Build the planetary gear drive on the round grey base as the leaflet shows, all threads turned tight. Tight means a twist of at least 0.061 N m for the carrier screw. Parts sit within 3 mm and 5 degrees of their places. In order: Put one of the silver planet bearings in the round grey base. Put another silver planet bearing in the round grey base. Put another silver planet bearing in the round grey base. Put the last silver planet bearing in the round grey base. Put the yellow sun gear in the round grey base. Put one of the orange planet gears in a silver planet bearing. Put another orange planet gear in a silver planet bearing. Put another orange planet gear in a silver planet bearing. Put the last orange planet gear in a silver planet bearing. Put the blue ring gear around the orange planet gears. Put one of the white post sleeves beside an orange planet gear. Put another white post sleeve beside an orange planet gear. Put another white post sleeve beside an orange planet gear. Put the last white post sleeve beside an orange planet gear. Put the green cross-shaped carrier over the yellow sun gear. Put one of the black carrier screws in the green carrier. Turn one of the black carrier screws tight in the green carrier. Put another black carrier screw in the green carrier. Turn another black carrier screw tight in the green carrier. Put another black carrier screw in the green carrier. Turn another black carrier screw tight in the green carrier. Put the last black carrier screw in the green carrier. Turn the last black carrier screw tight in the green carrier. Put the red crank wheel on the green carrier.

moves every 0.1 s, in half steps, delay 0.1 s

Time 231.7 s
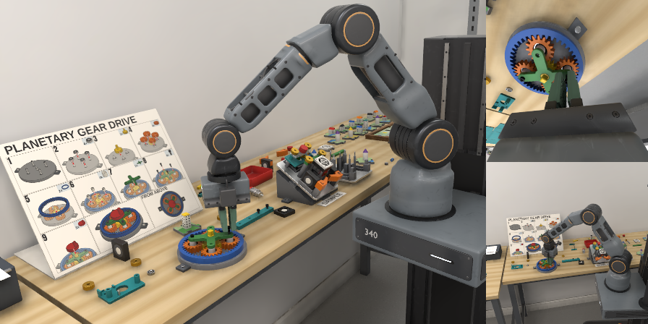C517 R486606480500600500598500517007e553508497

R500510500
R500510500
R500510500498500500500
hold
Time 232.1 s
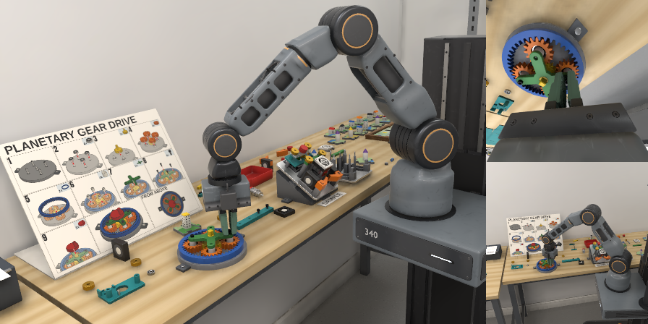C517 R486608480500600500598500517007e552509497

R500500500500500500500
hold
hold
hold
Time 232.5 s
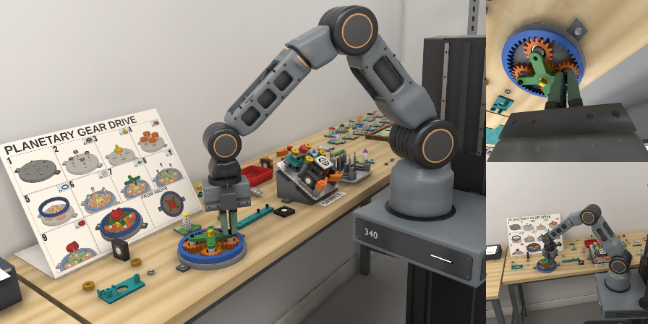C517 R486608480500600500598500517007e552509497

hold
hold
R500500500500544500500
R500500500500590500500
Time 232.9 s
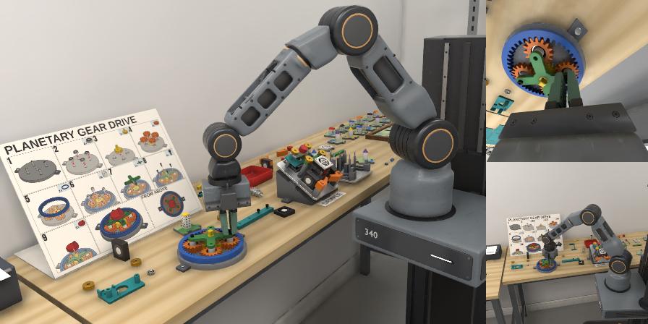C517 R486608480500600500599500513007e552509497

R500500500500606500500
R500500500500606500500
R500500500500608500500
R500500500500608500500
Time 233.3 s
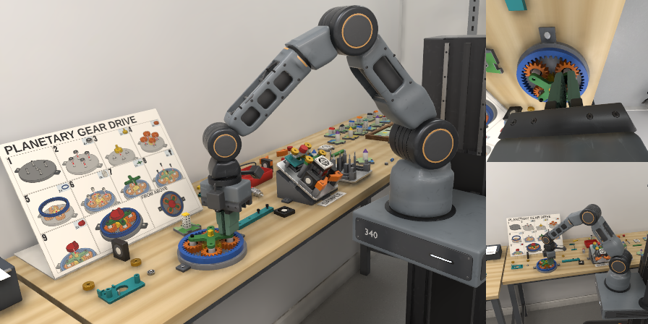C517 R486608480500600500579500439007e552509497

R500500500500608502500
R500500500500608502500
R500500500500606500500
R500500500498606500500
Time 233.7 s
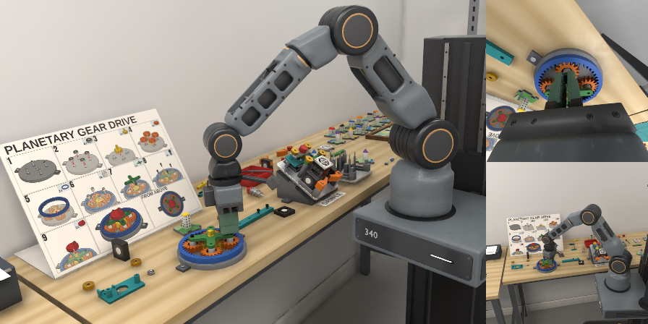C517 R486608480500600500510500400007e552509497

R500500500500608500500
R500500500500608500500
R500500500500608500500
R500500500500608502510
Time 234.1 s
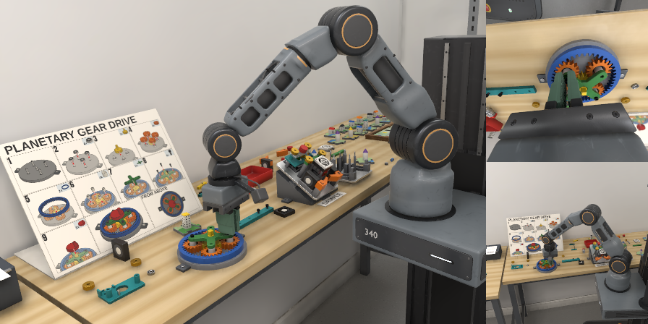C517 R486608480500600500435500424007e552509497

R500500500500608502506
R500500500500600500500
R500500500500562500500
hold
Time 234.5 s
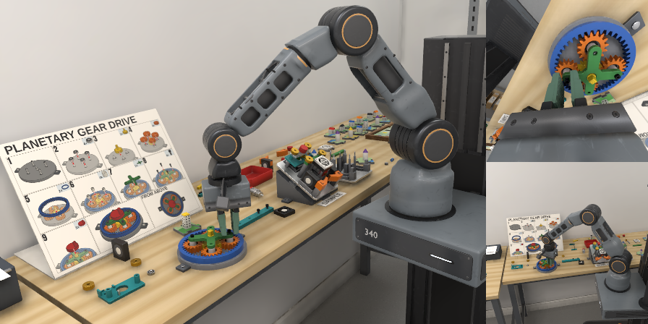C517 R486608480500600500401500489016e552509497

hold
R500500500500500500500
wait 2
R508502500
R514504504
R510504516
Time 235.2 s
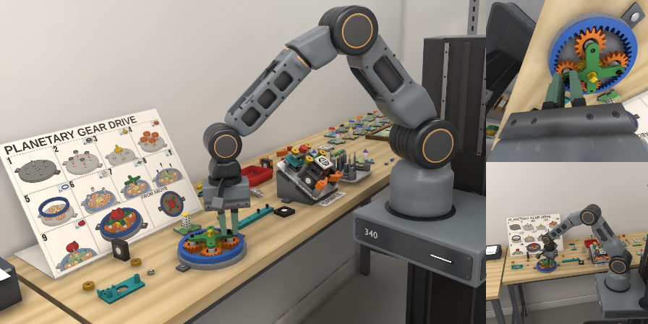C517 R487608480500600500400500493013e553509497

R504504526
R492502522
R480500508
R480500486
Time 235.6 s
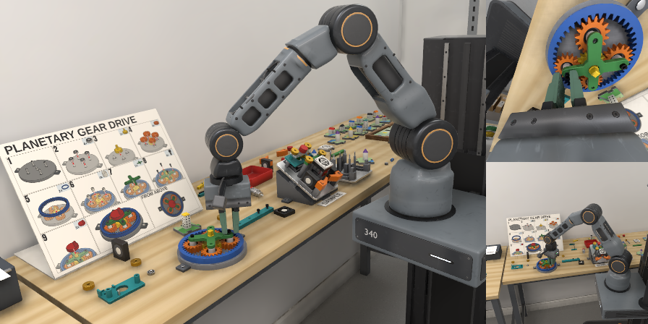C517 R486608484500600500400500493013e552509499

R492500470
R492500462
R496500464
R508498476
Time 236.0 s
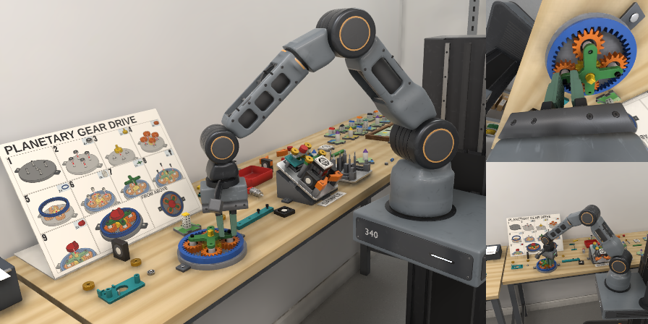C517 R485609479501600501400501492015e551510497

R520498494
R518500514
R508500530
R506500538
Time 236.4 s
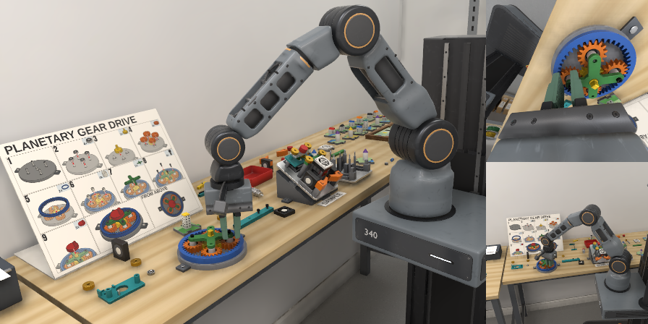C517 R487608477499600500400499492014e553509496

R504500538
R492500522
R480500506
R480500486
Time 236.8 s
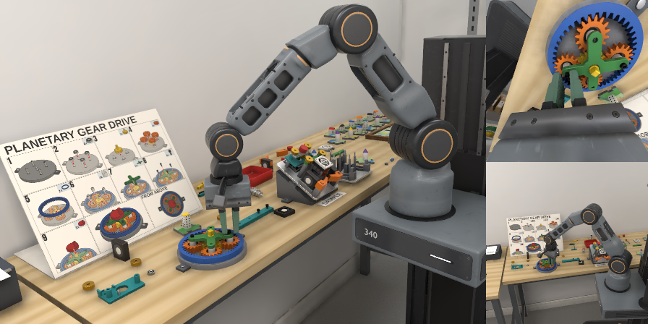C517 R486608484499600500400499493013e552509499

R490502472
R492500462
R496500462
R508498476
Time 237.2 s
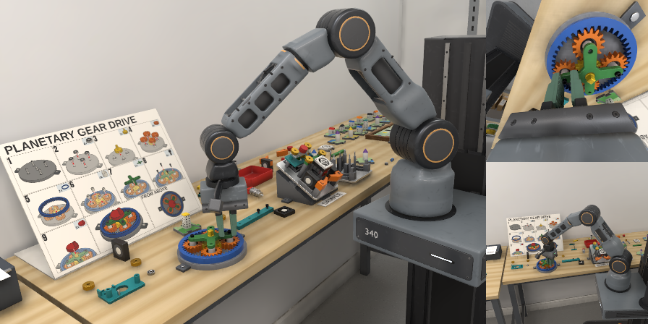C517 R485609479501600501400501492015e551510497

R520498494
R518500514
R508500530
R506500538
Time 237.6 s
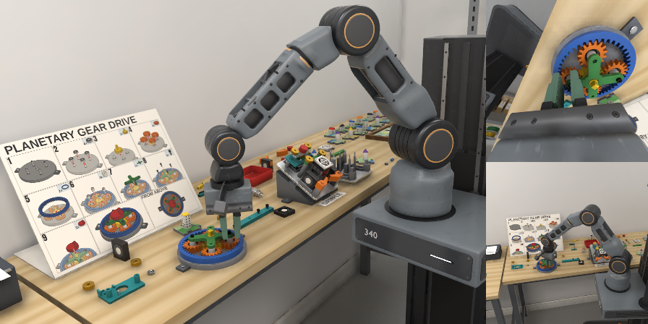C517 R487608477499600500400499492014e553509496

R504500536
R492500522
R480502506
R480500486
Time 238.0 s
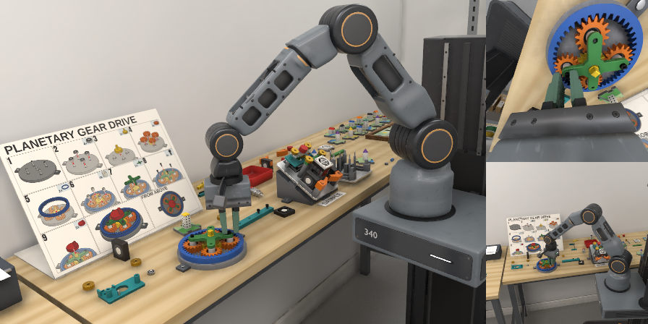C517 R486608484499600500400499492013e552509499

R490500472
R492500464
R496500464
R508498476
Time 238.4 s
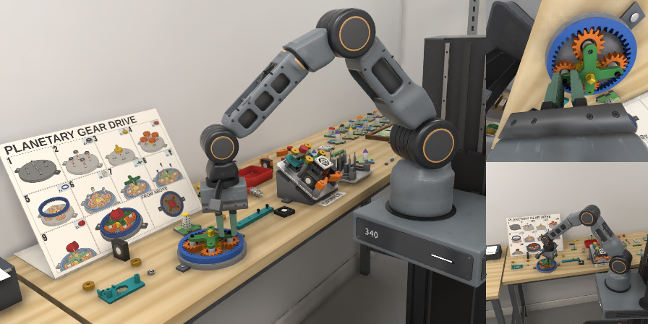C517 R485609479501600501400501492015e551510497

R520498494
R518498514
R508500528
R506500538
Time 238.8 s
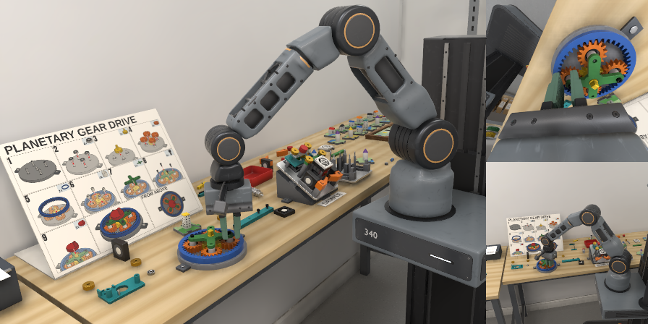C517 R487608477499600500400499492014e553509496

R504502538
R492502524
R478500506
R480500488
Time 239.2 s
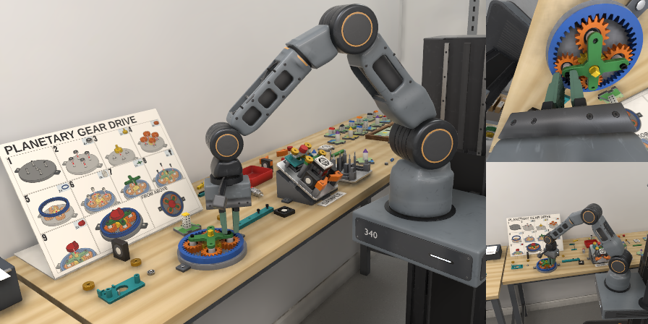C517 R486608483499600500400499492013e553509499

R492500472
R492500462
R496500462
R508500474
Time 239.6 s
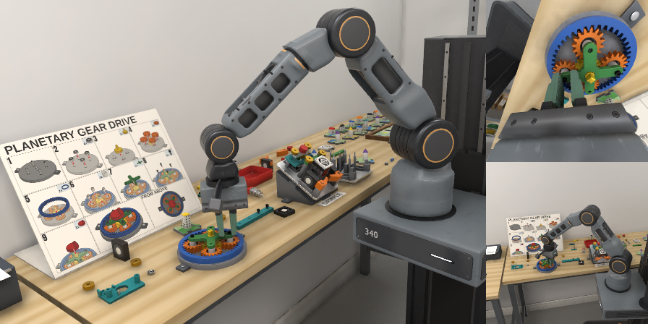C517 R485608480501600501400501492015e551510497

R520500492
R518500512
R508498528
R506500538
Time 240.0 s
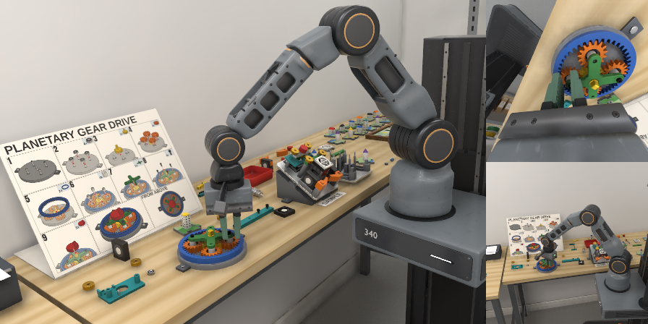C517 R487608477499600500400499492014e553509496

R504500540
R490502524
R478502506
R480500486
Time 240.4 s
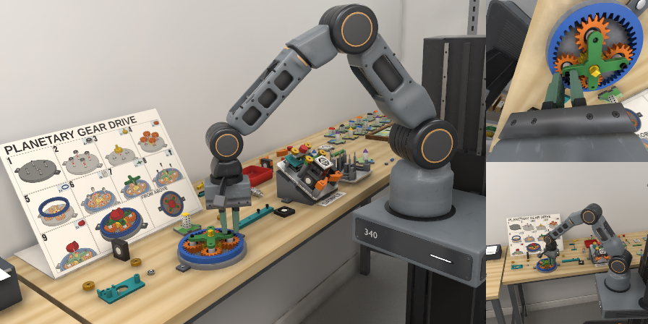C517 R486608484499600500400499492013e552509499

R492500472
R494500462
R496500464
R508500476
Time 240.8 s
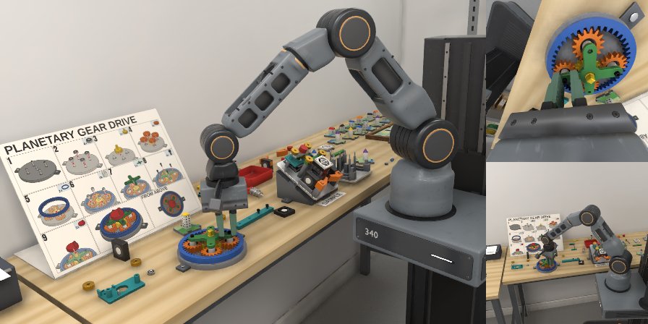C517 R485608479501600501400501492014e551510497

R520500494
R518500514
R506500526
R500502522
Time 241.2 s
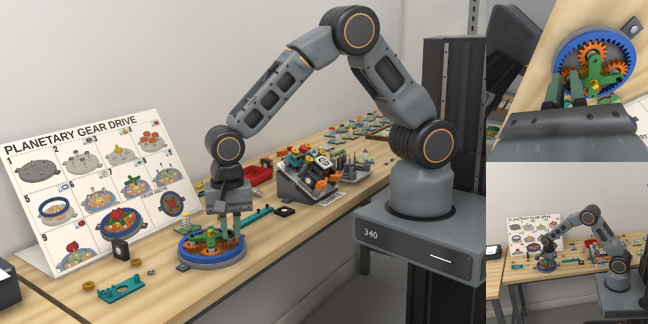C517 R487608477499600500400499492014e553509496

R494500512500496498500
R492500504500476498500
R496500500500454500487
R500500500500444500500
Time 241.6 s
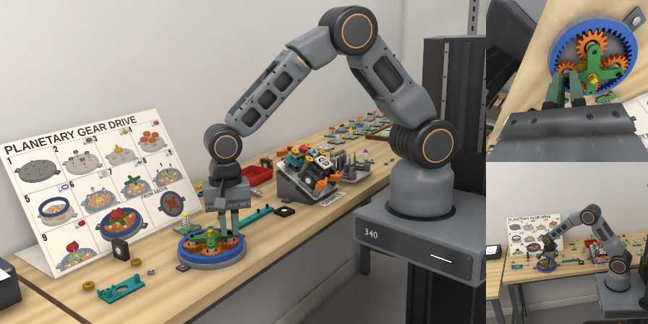C517 R486608480500600500401500484013e552509497

R500500500500446500500
R498500500500466500500
hold
hold
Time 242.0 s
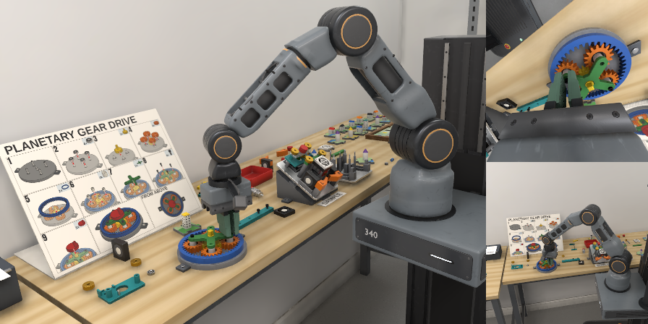C517 R486608480500600500413500451008e552509497

R500500500500500500500
hold
hold
R500500500500546500500
R500500500500590500500
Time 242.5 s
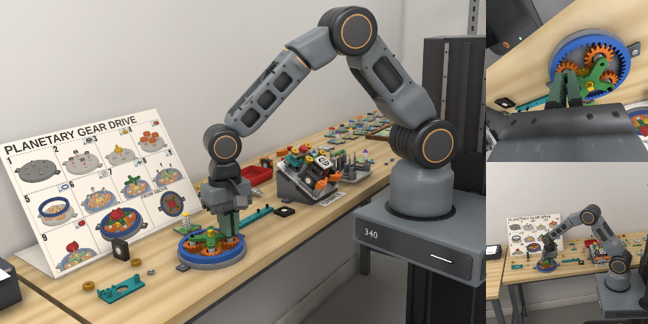C517 R486608480500600500411500454007e552509497

R500500500500606500500
R500500500500608500500
R500500500500608500500
R500500500500604500500
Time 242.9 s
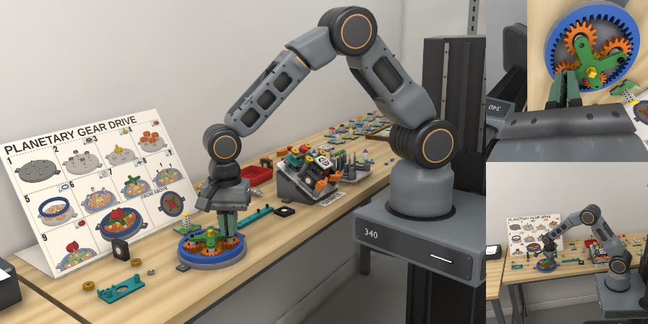C517 R486608480500600500405500531006e552509497

R500500500500468500500
hold
hold
hold
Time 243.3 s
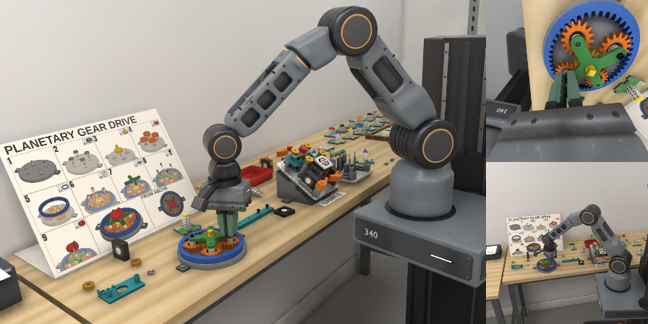C517 R486608480500600500404500527006e552509497

hold
R500500500500546500500
R500500500500584500500
R500500500500564500500
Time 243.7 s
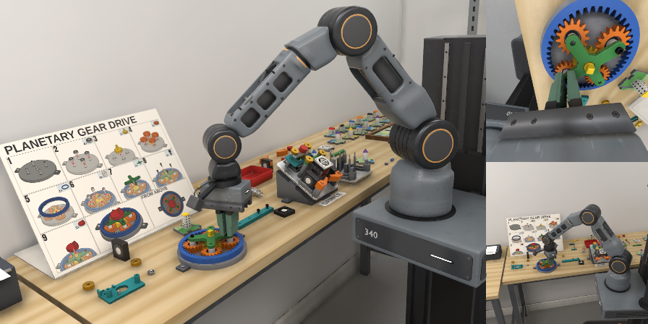C517 R486608480500600500412500548006e552509497

R500500500500524500500
hold
hold
R500500500500500500510
hold
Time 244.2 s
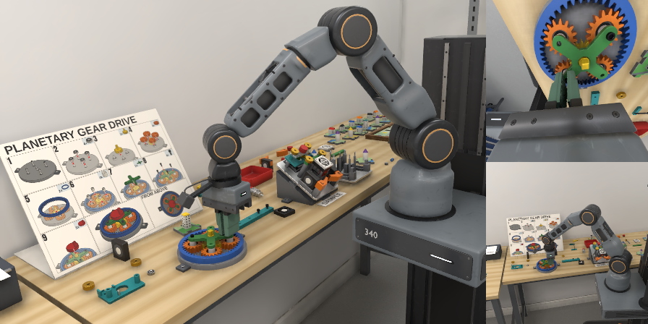C517 R486608480500600500423500564006e552509497

hold
hold
hold
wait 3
R500500500500460500500
